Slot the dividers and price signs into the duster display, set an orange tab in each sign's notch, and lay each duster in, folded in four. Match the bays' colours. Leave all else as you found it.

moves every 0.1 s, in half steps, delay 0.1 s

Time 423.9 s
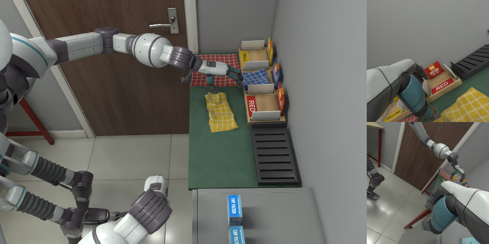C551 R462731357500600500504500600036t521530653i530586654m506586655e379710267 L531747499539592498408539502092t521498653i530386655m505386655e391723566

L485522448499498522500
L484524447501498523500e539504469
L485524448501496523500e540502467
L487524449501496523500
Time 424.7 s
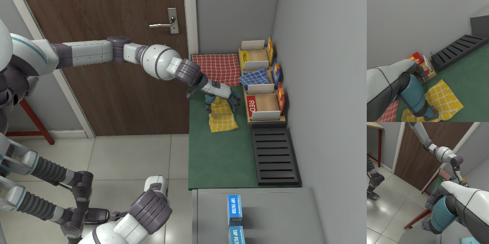C551 R462731356500600500504500600036t521530653i530586654m506586655e379710267 L524759477508600500400508499092t521498653i530386655m505386655e406726552

L496530488501498508500
L497522493499498504500
L500514497
hold
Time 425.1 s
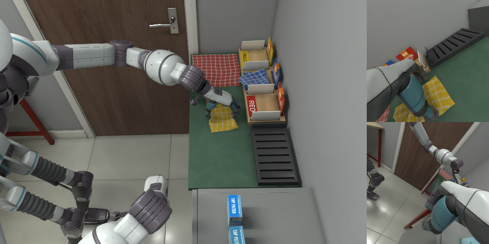C551 R462731356500600500504500600036t521530653i530586654m506586655e379710267 L523765474501600500400501497092t521498653i530386655m505386655e409729548

L500500500
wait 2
L500502503
L501504506502500501500
L503506507
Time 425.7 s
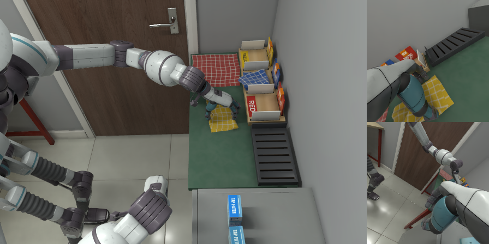C551 R462731356500600500504500600036t521530653i530586654m506586655e379710267 L523766474501600499400501497092t521498653i530386655m505386655e408729548

L503508507
L503510510
L502512511
L501514508
